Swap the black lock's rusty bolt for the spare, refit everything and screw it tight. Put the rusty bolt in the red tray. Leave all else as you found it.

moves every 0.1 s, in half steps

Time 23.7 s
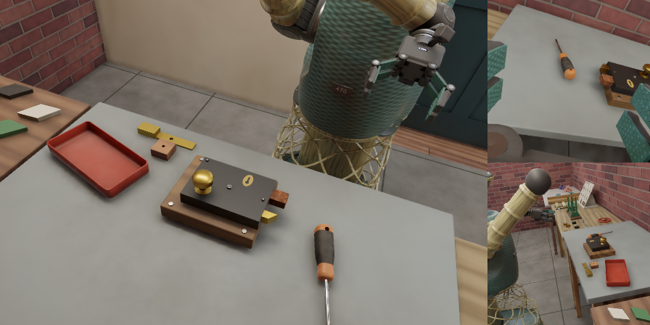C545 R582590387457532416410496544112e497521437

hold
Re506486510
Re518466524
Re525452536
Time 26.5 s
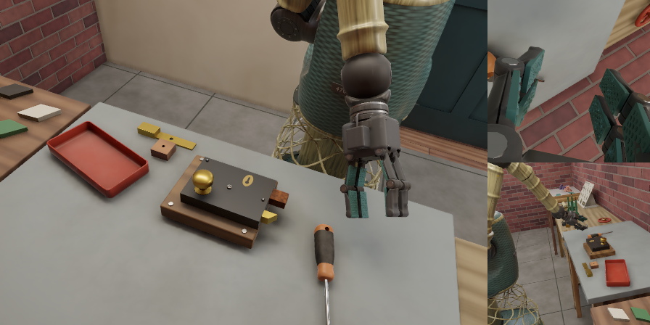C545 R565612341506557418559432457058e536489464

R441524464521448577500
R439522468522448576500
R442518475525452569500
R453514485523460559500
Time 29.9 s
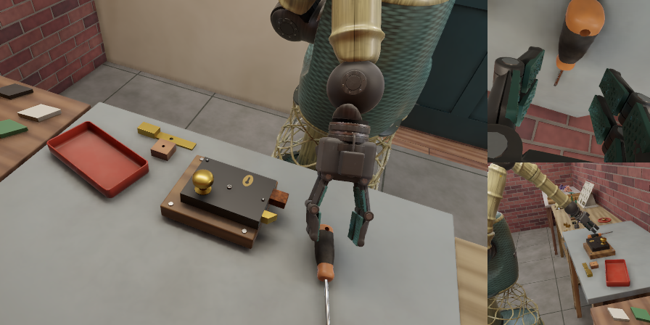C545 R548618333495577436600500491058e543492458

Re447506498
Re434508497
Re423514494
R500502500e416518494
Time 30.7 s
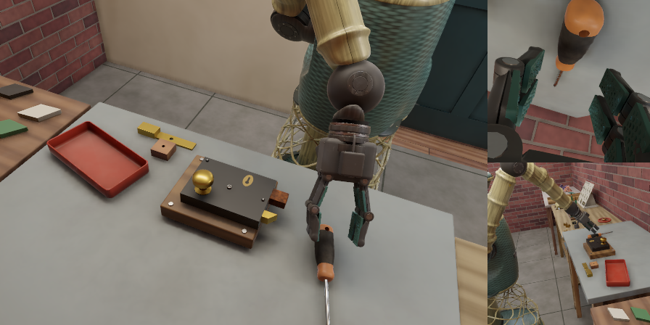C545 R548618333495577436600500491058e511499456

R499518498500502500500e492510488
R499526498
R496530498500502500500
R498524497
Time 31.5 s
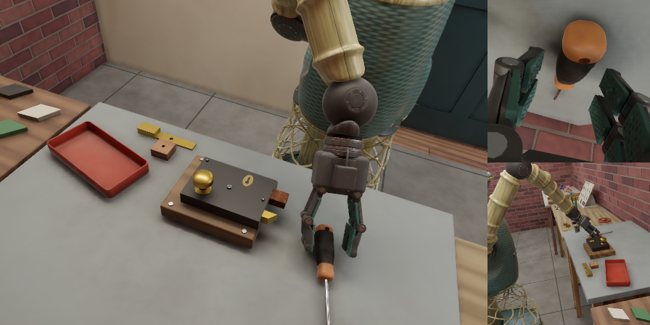C545 R547625332494577436599500490058e511502451

hold
hold
hold
R500504500
R500508500
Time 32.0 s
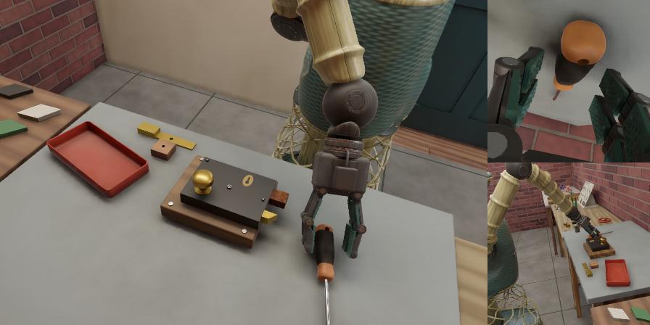C545 R548625332494577436599500490058e511502451

R500512500
R500512500
R500512500
R500510500
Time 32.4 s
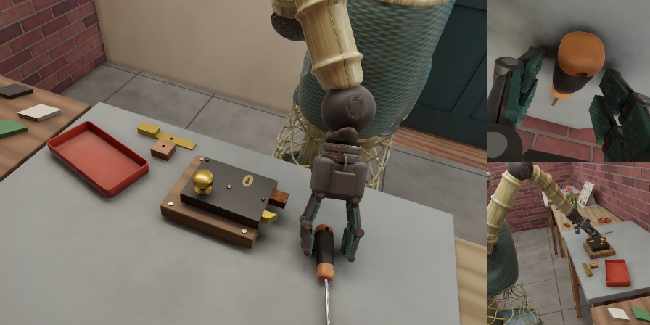C545 R548628332494577436599500490058e511503449

R500510500
R501512502
R500500500
hold
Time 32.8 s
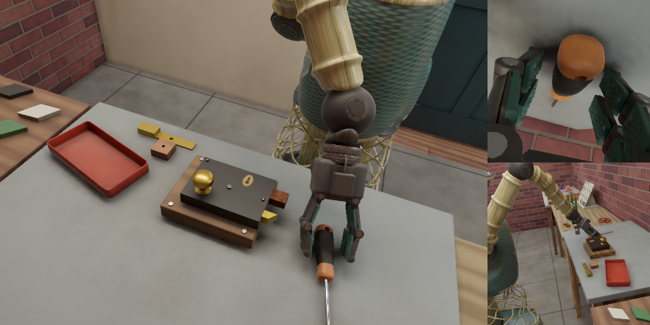C545 R548629332493577436600500490058e511503449

hold
hold
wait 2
R501496502
R501494502
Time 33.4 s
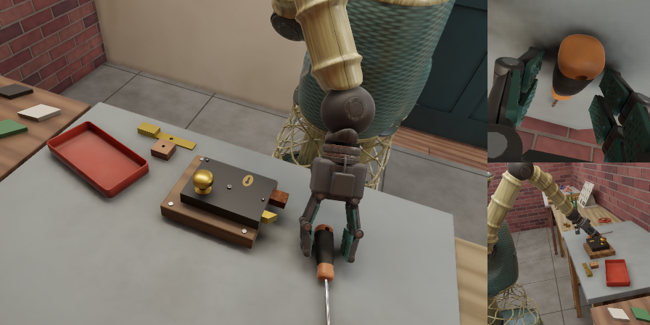C545 R548629332494577436599500490058e511503449

R500494500
hold
hold
hold
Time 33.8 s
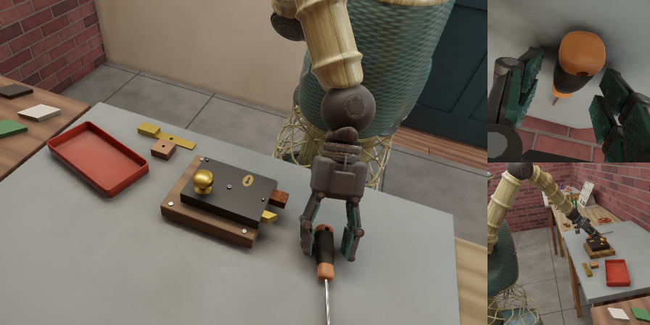C545 R548628332494577436599500490058e511503450

R501498502500500500460
R500498500500500500460
R500498500500500500460
R500500500500500500460
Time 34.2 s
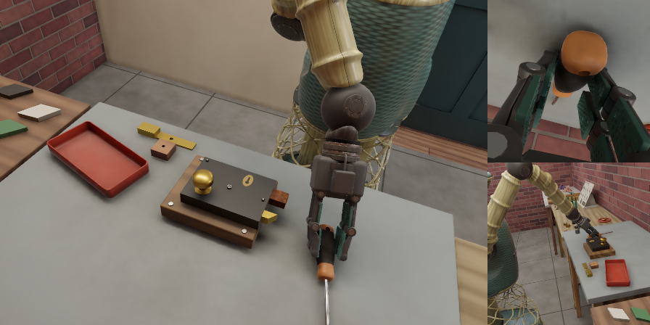C545 R547628332494577436599500490032e511503450

R502500499500500500490
R502500499500500500490
R502500499500500500490
hold
R500500500
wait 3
R500484500
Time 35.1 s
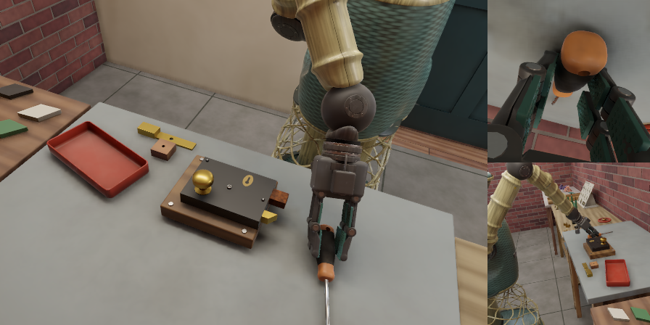C545 R548628332494577436599500490032e511503450

R498466501500502500500
R491446508503512501500
R477432517506524498500e494476542
R457416530512538497500e477476553
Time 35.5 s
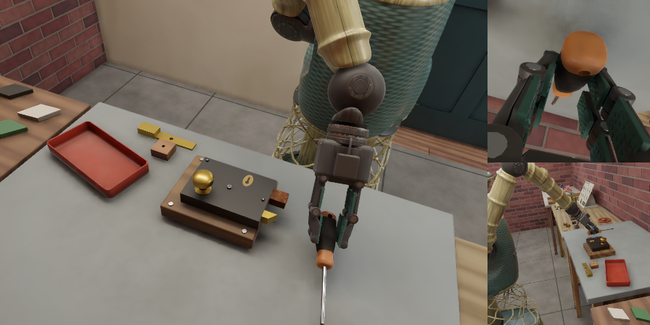C545 R546620333490578438599500484032e512499456

R436408545517550494500e471476559
R423410558521558492500e469478560
R418420562521560489500e469486555
R410434564524562485500e464492551
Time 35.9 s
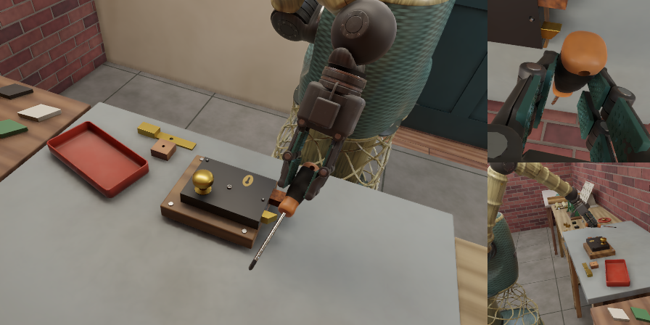C545 R530599345473587458583499444032e505494469

R405444570525562479500e456498547
R401452572524560475500e445504547
R400462573524560471500e435512546
R398472574521562463500e422522549
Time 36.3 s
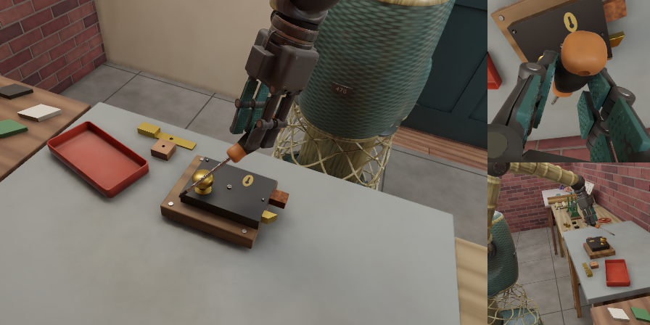C545 R510588360478596485551499414032e494495479

R396480575520564457500e409530558
R395488577514564448500e394544568
R396494575510564441500e389550583
R405500570504562438500e395556595
